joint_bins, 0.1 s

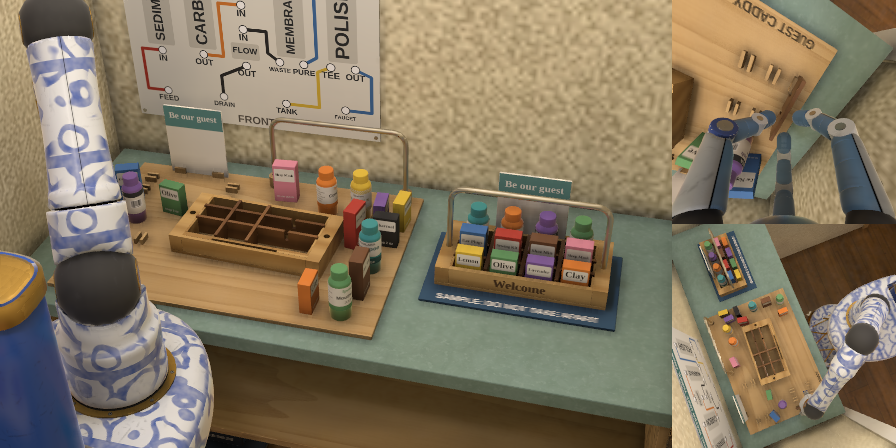R joints -27 31 8 106 -6 44 -47, 435 249 86, -1 0 -100, 7 100 0, 23, tips 0 -20 147, 17 10 147, -17 10 146. Torso joints 536. Base. Camera -830 -599 1091, 78 24 -58, 27 -96 -3

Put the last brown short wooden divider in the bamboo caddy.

128 130 129 128 127 127 126 42 128 128 128 128 128 128 128 128 128 128 128 128 128
